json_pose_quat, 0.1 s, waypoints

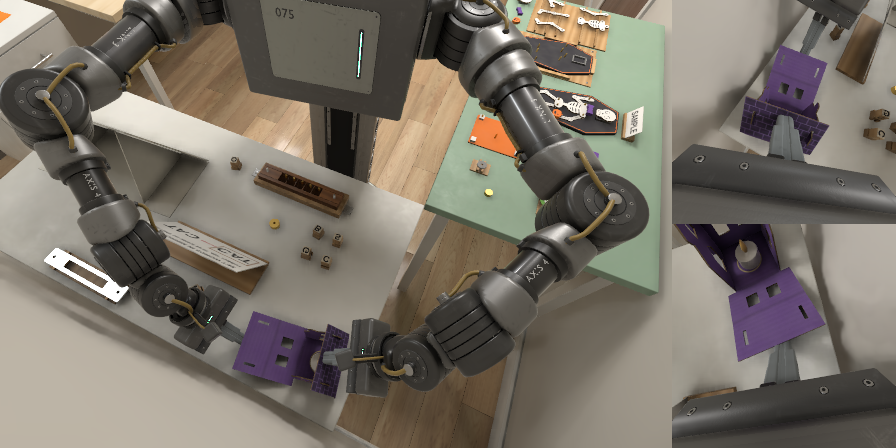R 633 -37 35, 9 50 -86, 98 -19 0, 0. L 631 157 106, 9 -63 -77, -99 -15 0, 0. Base. Camera 708 181 767, -46 -12 -88, -26 97 1
{"right": {"position": [0.633, -0.037, 0.035], "rotation": [0.170, -0.744, -0.614, -0.203], "gripper": 0.000}, "left": {"position": [0.631, 0.157, 0.106], "rotation": [0.222, 0.712, -0.614, 0.259], "gripper": 0.000}, "base": [0.000, 0.000, 0.000]}

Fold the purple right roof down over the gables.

{"right": {"position": [0.631, -0.029, 0.057]}, "left": {"position": [0.630, 0.157, 0.105]}, "base": [0.000, 0.000, -0.001]}
